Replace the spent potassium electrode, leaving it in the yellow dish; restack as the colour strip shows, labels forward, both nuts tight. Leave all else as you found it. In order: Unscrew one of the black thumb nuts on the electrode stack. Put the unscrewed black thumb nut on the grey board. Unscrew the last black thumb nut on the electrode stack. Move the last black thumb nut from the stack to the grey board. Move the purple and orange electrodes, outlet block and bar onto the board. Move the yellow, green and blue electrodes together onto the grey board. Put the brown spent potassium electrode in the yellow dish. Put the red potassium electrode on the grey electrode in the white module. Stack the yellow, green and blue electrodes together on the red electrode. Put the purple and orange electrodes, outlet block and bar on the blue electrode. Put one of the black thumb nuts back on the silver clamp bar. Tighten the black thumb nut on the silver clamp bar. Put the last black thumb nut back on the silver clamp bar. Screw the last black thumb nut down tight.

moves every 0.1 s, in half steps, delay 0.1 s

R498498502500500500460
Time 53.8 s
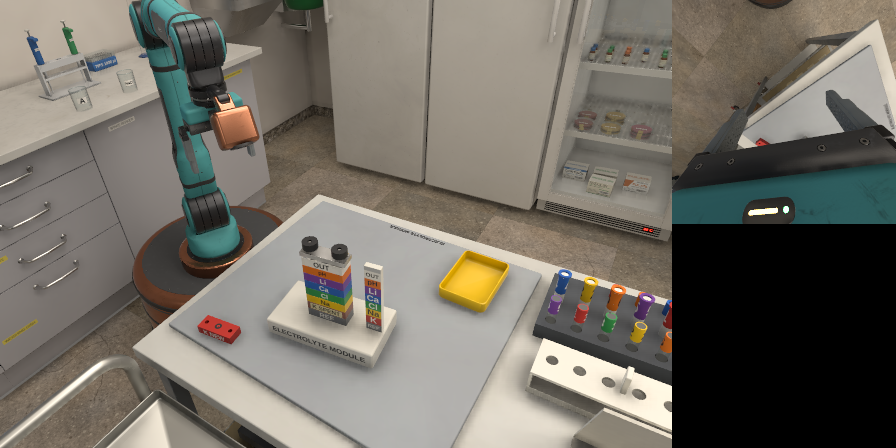C536 R431618463500600500586500551110

R505498493500510500460
R514496480500524500460
R529496458500548500460
R545494436500572500466
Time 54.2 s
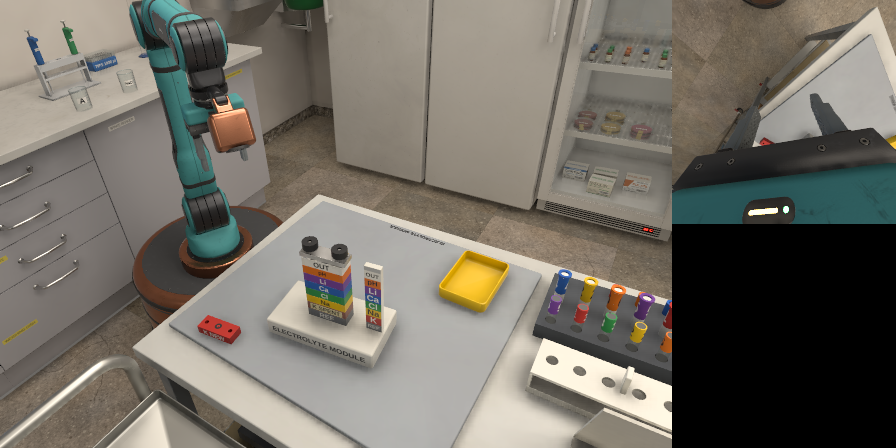C536 R433618461500600500591500542070

R555494418500592500500
R561492408500602500500
R562492406500606500500
R564492403498608500500
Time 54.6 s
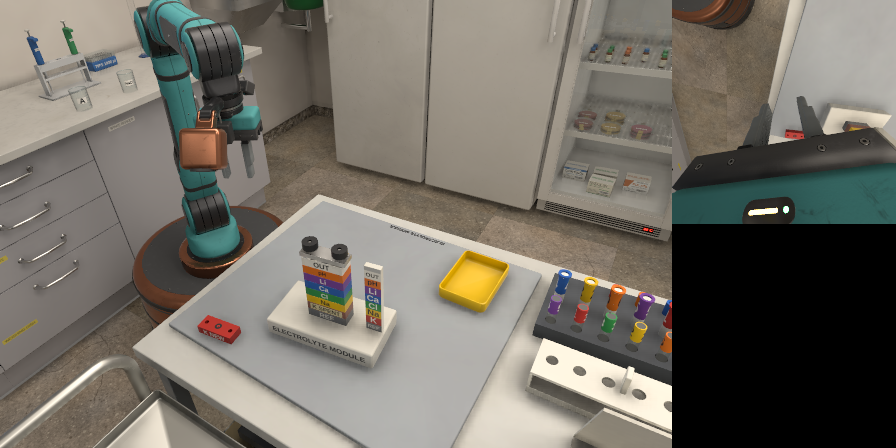C536 R443617445500600501598500483036

R564492403498610500500
R564492405500610500500
R566492405500608500500
R566492403500608500500
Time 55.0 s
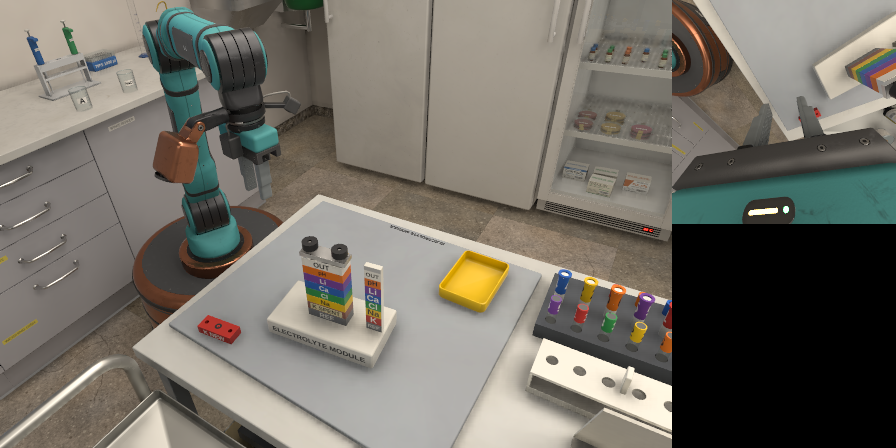C536 R456616426500600500562500421036

R566492405500608500500
R564492405500608500500
R561492408500604500500
R558492413500598500500
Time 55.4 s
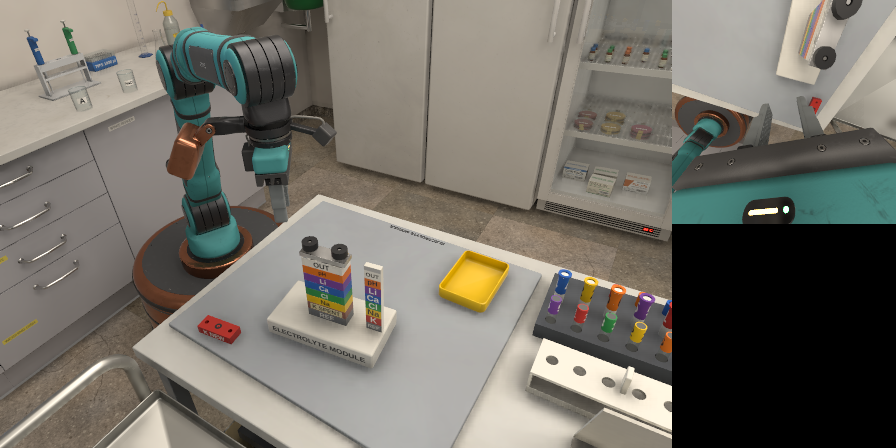C536 R469614407500600500494500400036

R547494430500580500500
R534496451500558500500
R517494476500532498500
R506494490500514498500
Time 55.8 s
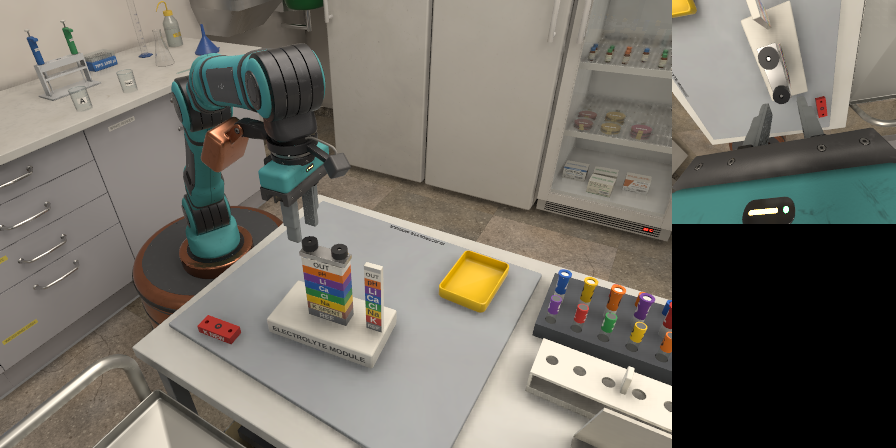C536 R478614394500600500446500416036

hold
hold
hold
hold
hold
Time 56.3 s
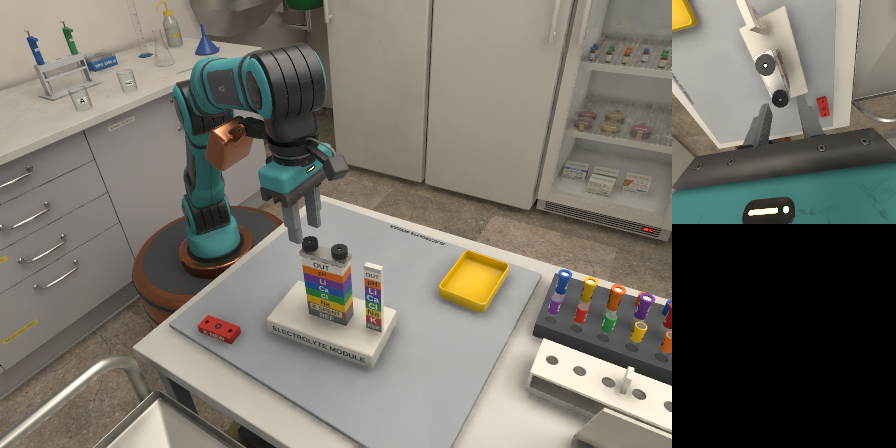C536 R478614393500600500445500417036

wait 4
R499496504
R497494505
hold
hold
hold
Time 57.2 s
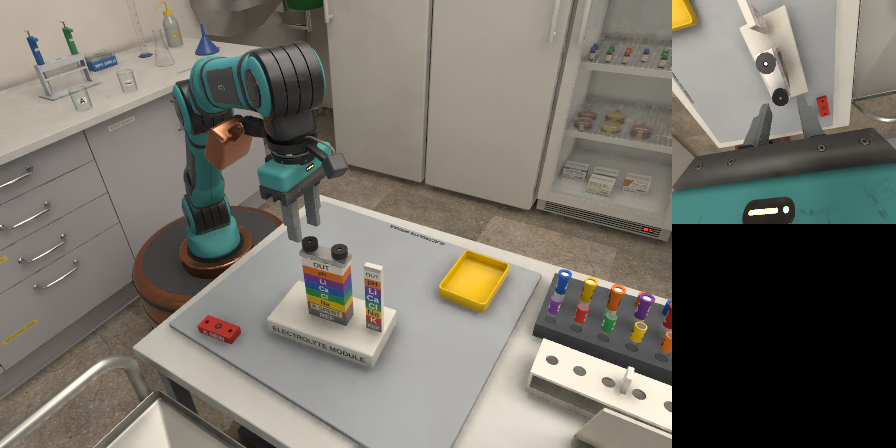C536 R477613394500600500445500417036

R503506505500474500500
R506514507500448500500
R506524507500442500500
R503528505498454500500
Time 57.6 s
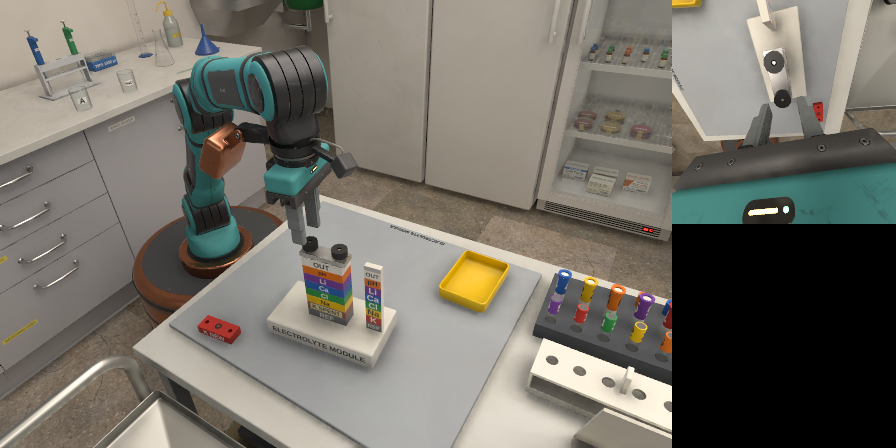C536 R478616394500600501468501405036

R501528506498472500500
R501524504
R498514502
hold
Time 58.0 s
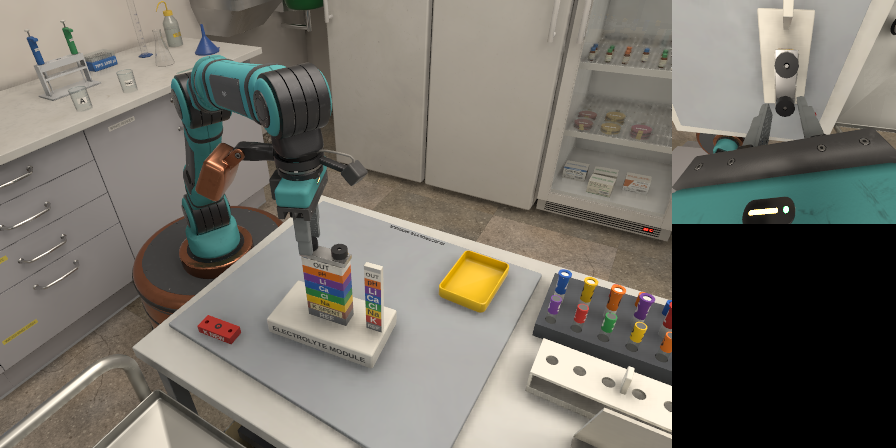C536 R479621394500600500480500402036

R498498502
hold
hold
R498498502500500500464
hold
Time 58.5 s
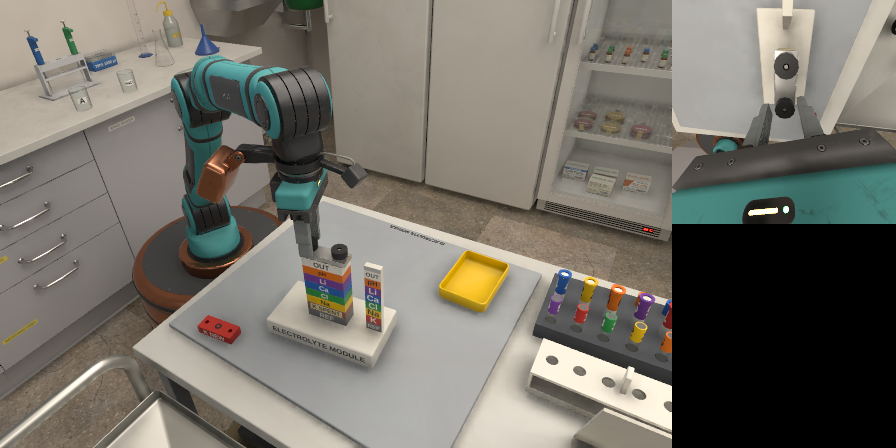C536 R479621395500600500480500402036

hold
hold
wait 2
R501496504500484500500
R501496504500462500500
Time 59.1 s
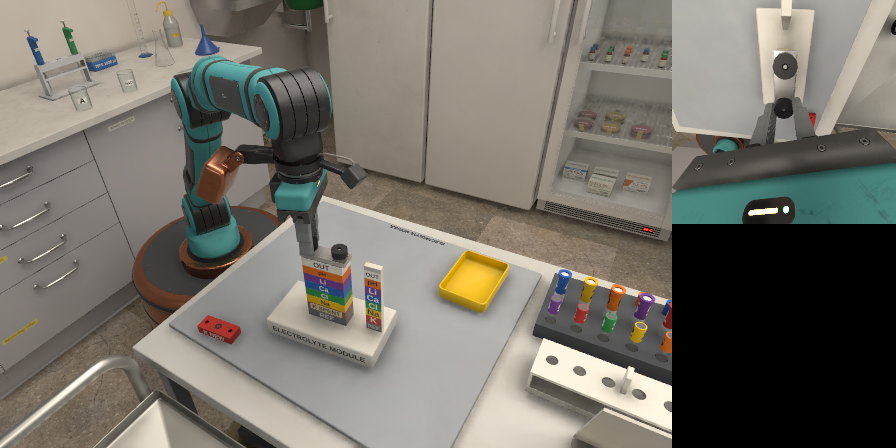C536 R479621394500600500480500402024

R501496504500426500500
R501496504500396500500
R501496504500380500500
R501496504500376500500
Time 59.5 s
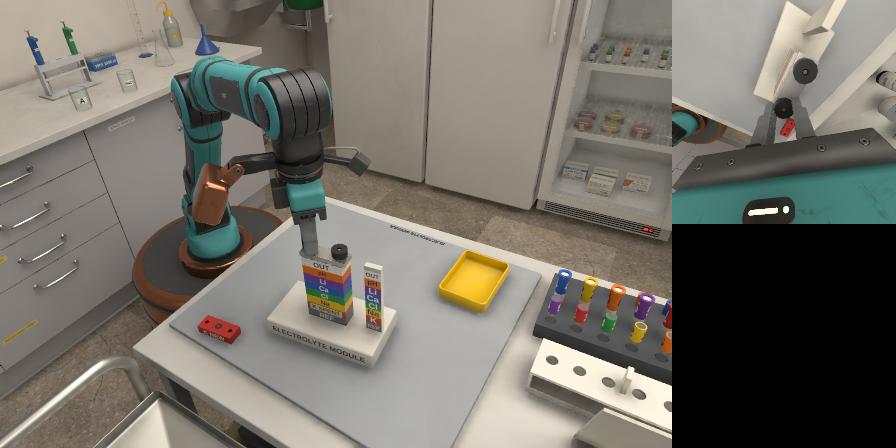C536 R479621394500600500532500405024

R499496504500376500500
R499496504502376500500
R499496504502376500500
R499496504502376500500
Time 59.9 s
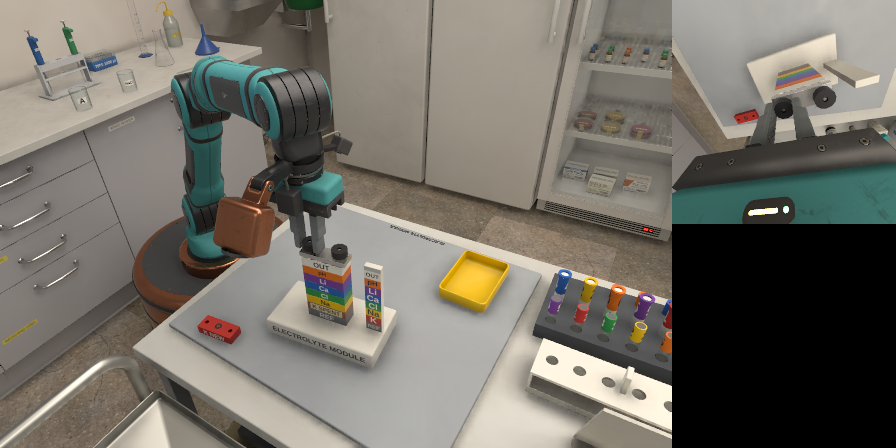C536 R479621394500600500591500459024

R499496504502376500500
R499496506502376500500
R499496504500374500500
R499496504500374502500
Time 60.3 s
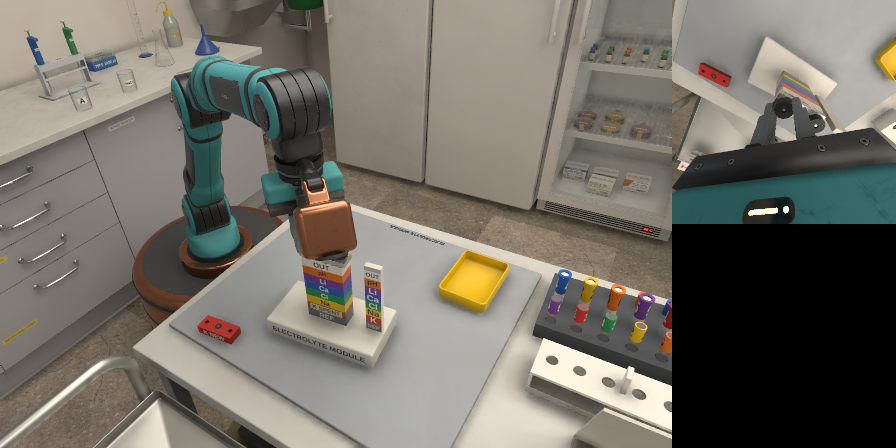C536 R479621394500600500592500539023

R499496504500376502500
R499496504500376502500
R499496504500376502500
R499496504500376502500
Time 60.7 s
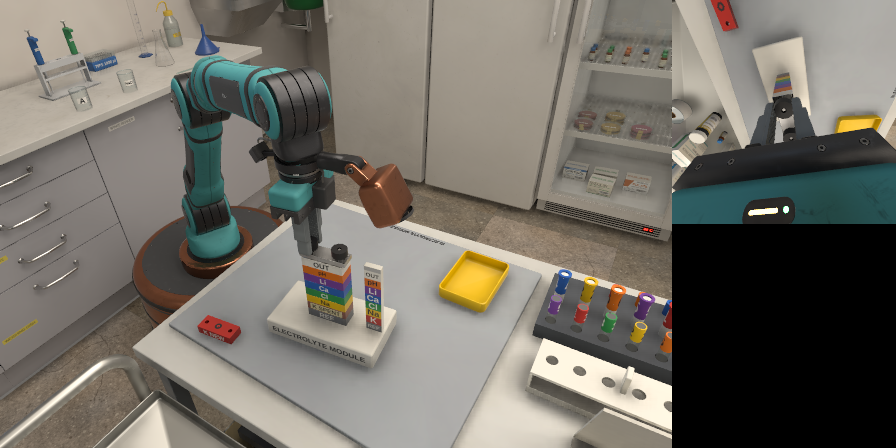C536 R479621394500600500524500597023

R499496504500376500500
R499496504500376500500
R498496502500376500500
R498496502500376500500
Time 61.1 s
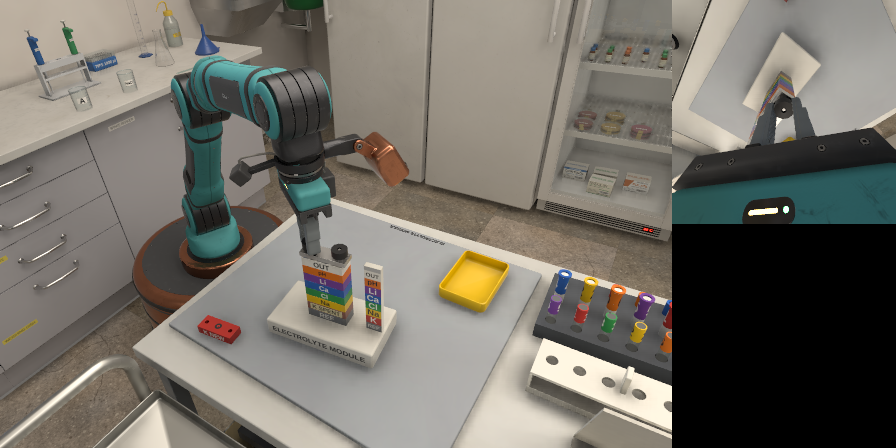C536 R479621394500600500454500589023

R498496502500376500500
R498496502500376500500
R498496502500376500500
R498496502498384500500
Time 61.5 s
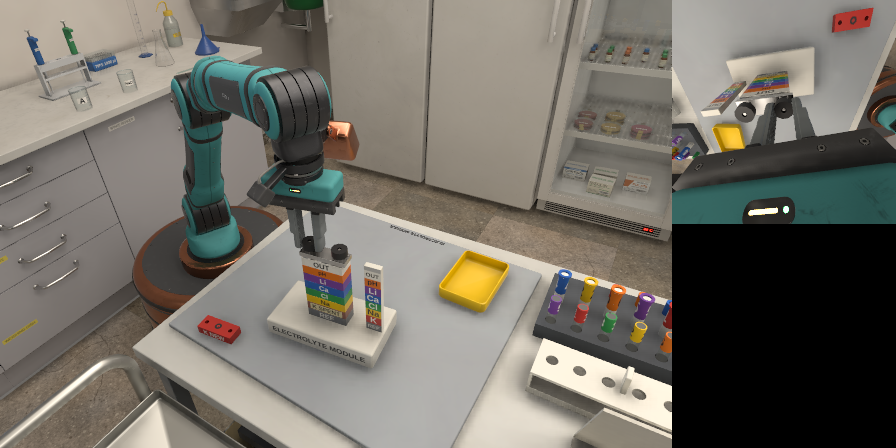C536 R479621394500600500401500515023

R498496502498422500500
hold
hold
hold
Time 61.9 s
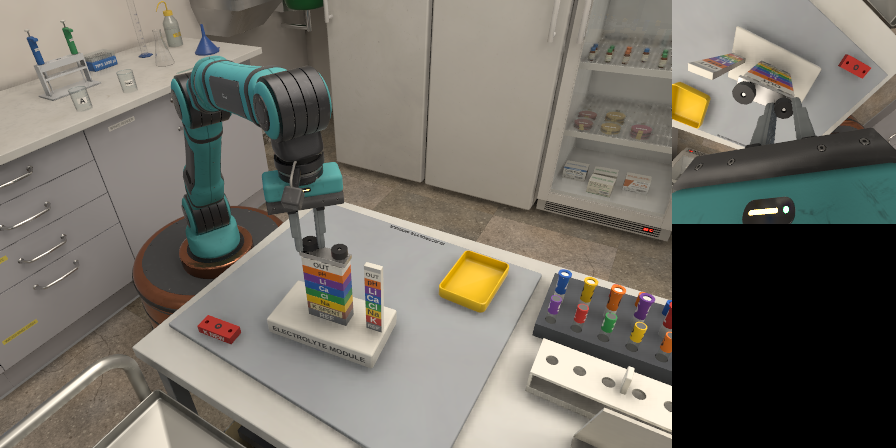C536 R479621394500600500402500481023

R498496502500518500510
R498496502500540500500
R500498502500572500500
R500498502498598500500
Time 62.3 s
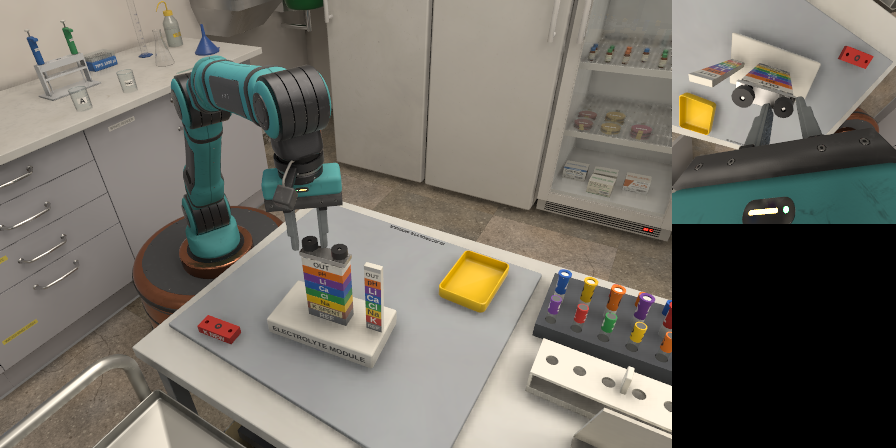C536 R479621394500600500400500498033

R500498502498614500500
R498496502500618500500
R498498502500620500500
R498498500500620500500
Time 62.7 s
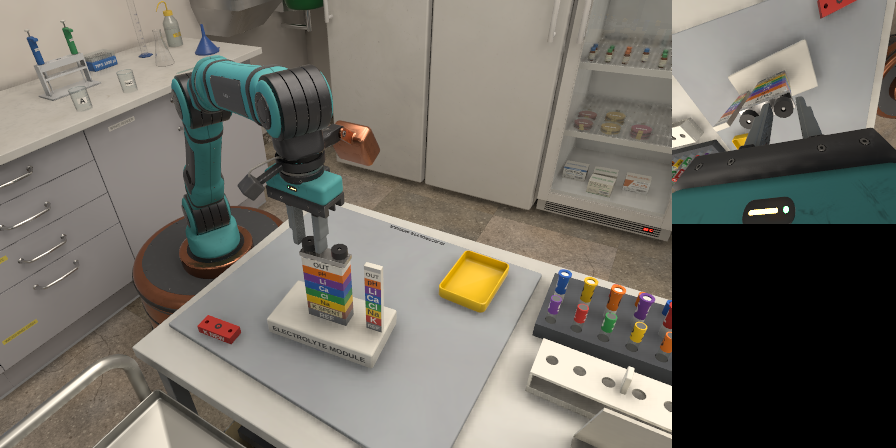C536 R479621394499600500433499574033

R498498502500618498500
R498498502498618498500
R498496502498618500500
R498496502500620500500
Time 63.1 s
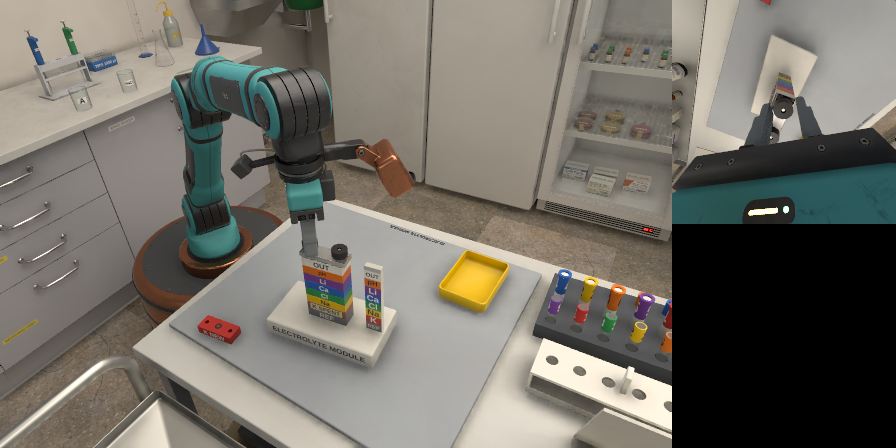C536 R479621394500600500496500600033

R498498502500620500500
R498498502498618500500
R498498502498618500500
R500498502498618500500
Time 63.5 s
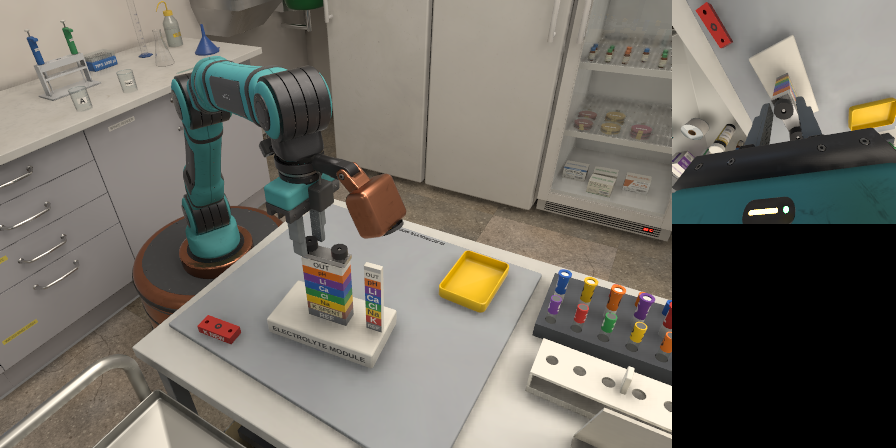C536 R479621394500600500575500566033

R498498502498620500500
R500496502500618500500
R498496502500618500500
R498498500500618500500
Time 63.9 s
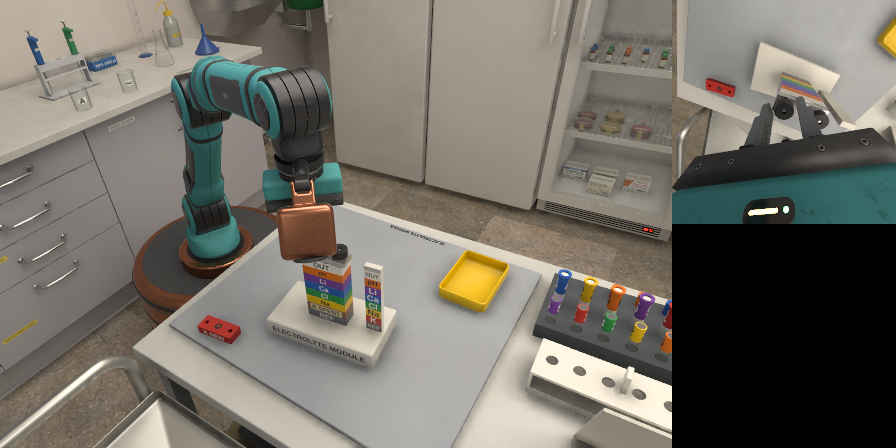C536 R479621395500600500600500502033

R498498502498620500500
R498498502498620500500
R500496502500618502500
R500496502500618502500
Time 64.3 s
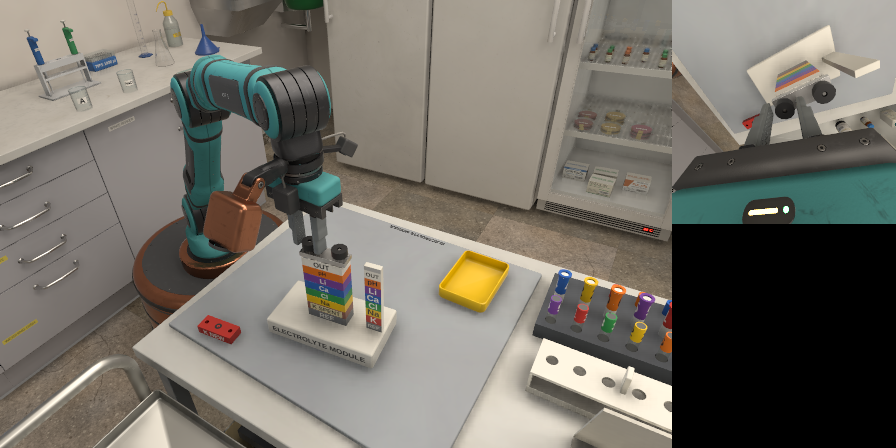C536 R479621395500600500571499430033

R500498502500618500500
R498498502500620500500
R498498502500620500500
R498498500502612500500
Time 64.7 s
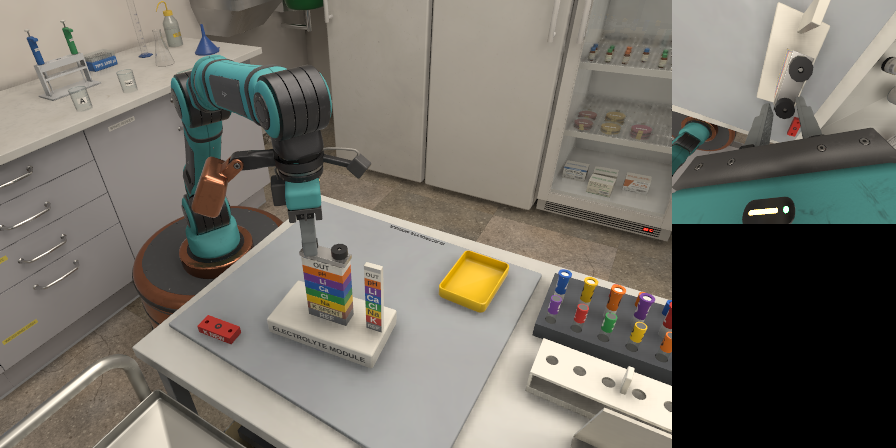C536 R479621394500600500499500400033

R498498502500574500500
R498496502500532500500
hold
hold
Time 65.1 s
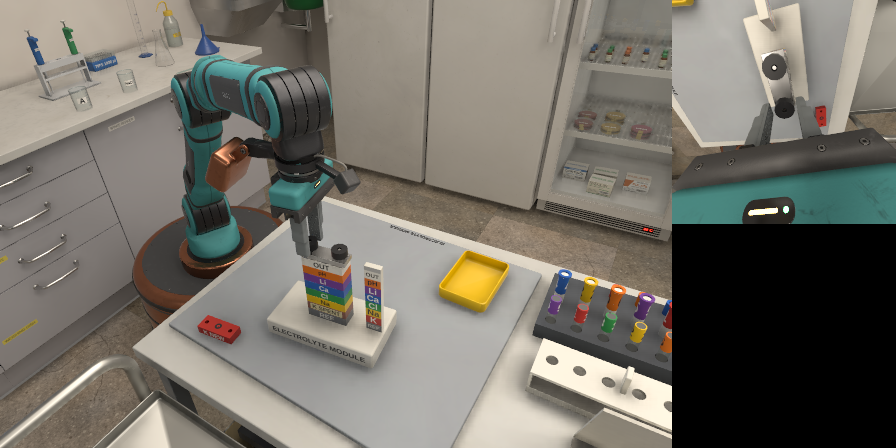C536 R479621394500600500458500409033

hold
R498498502500482500467
R498498502500460500500
R498498502500428500500
R498498502500402500500
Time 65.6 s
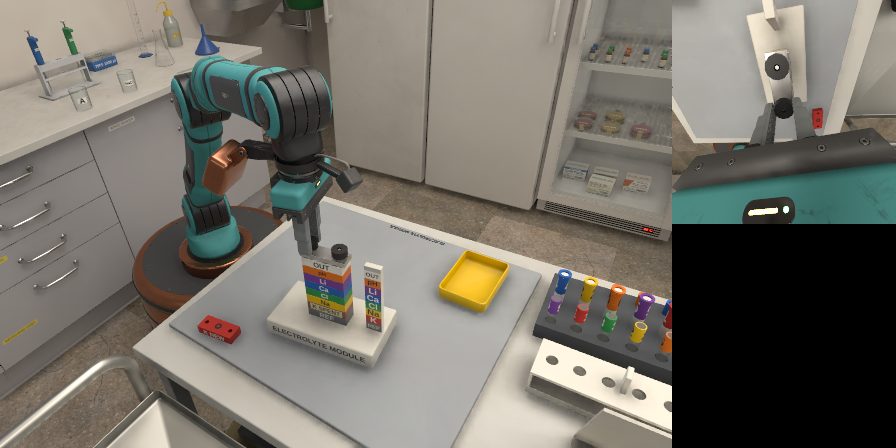C536 R479621394500600500468500405024

R498498502500386500500
R498498502500380500500
R499498504500380500500
R499498504500380500500
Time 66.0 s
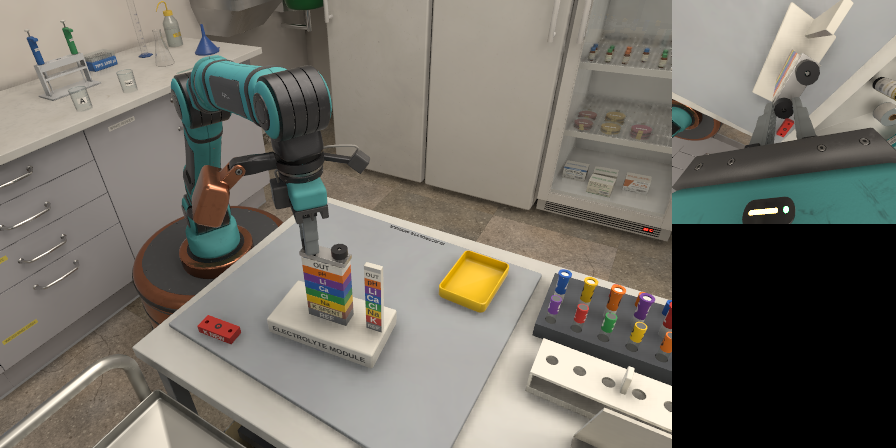C536 R479621394500600500547500411024

R499498504500380500500
R499498504500382500500
R499498504500382500500
R499498504500382500500
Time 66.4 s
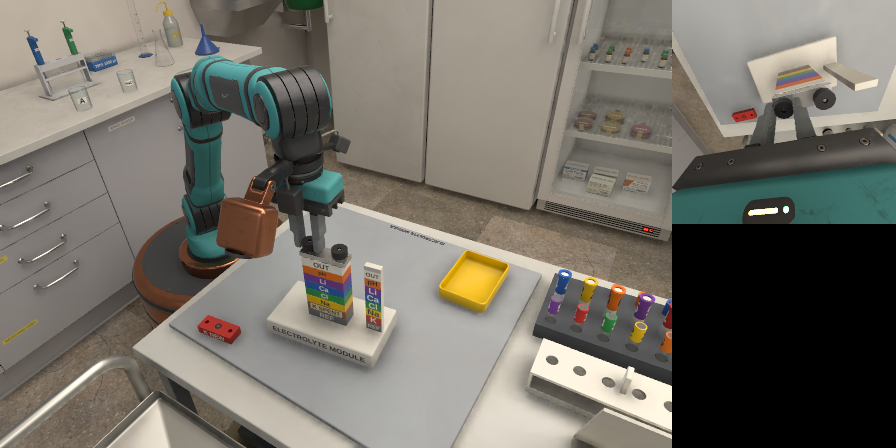C536 R479621394500600500596500471024

R499498504500380500500
R499498504500380500500
R499498504500380500500
R499496504500382500500
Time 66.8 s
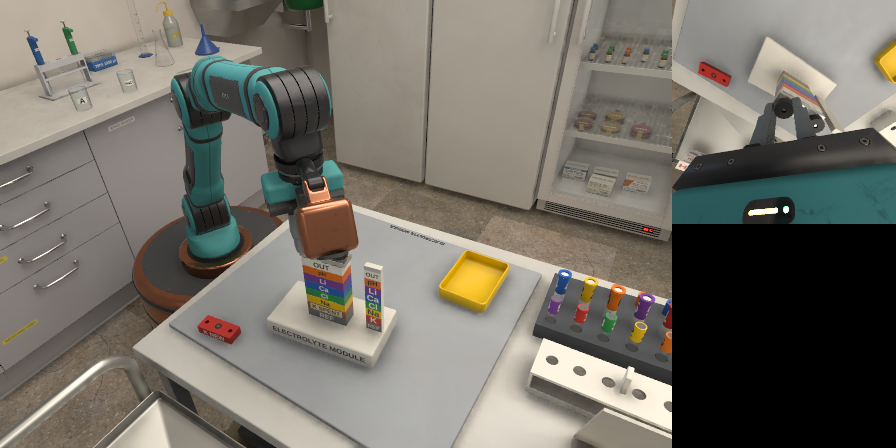C536 R479621394500600500592500540024

R499496504500382500500
R499496504500382500500
R499496504500380500500
R498496502500380500500
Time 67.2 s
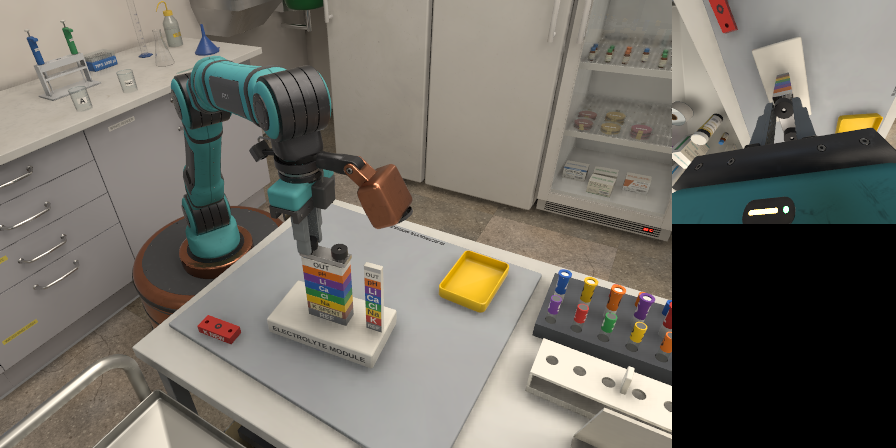C536 R479621394500600500536500593024

R498496502500382500500
R498496502500382500500
R498496502500382500500
R499496504500380500500
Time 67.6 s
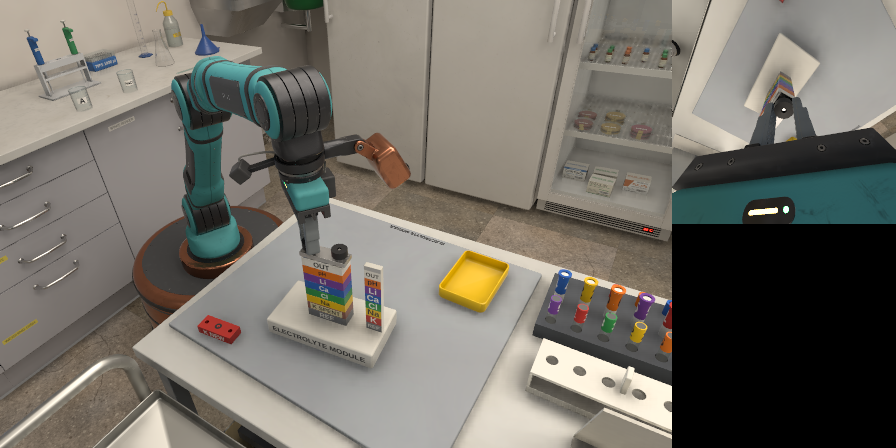C536 R479621394500600500449500586024

R498496502500380500500
R498496502500380498500
R498496502500382498500
R498496502500390500500
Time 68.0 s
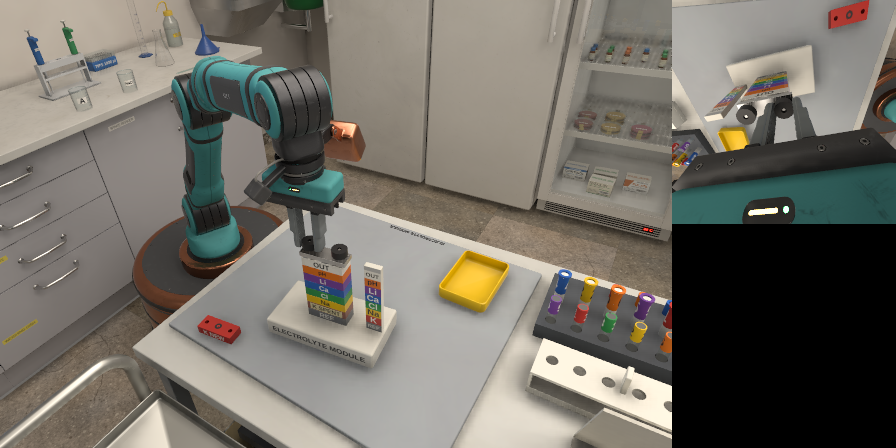C536 R479621394500600500403500524024

R498496502500426500500
R498496502500466500500
hold
hold
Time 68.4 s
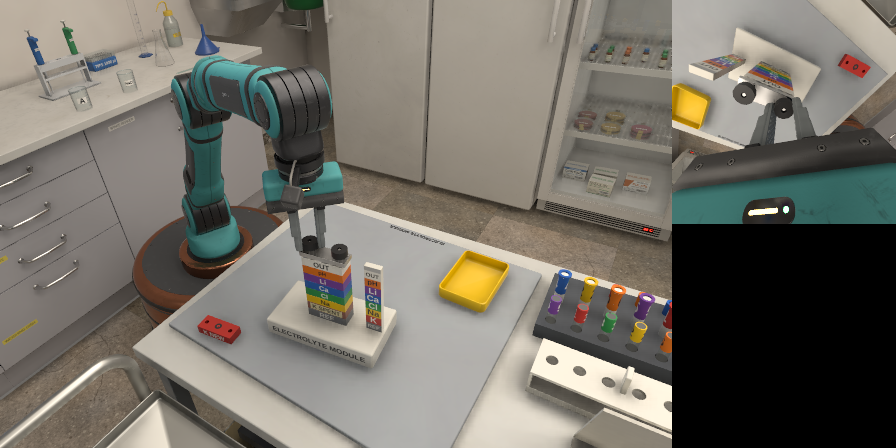C536 R479621394500600500402500481024

hold
R498496502500518500510
R498496502500540500509
R498498502500572500500
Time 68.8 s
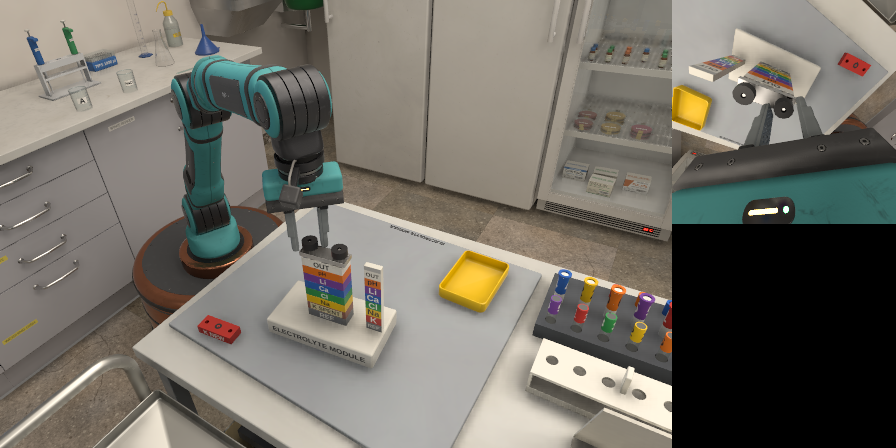C536 R479621394500600500400500492033

R500500502500598500500
R500498502500612500500
R498498502500616500500
R498498502500618498500
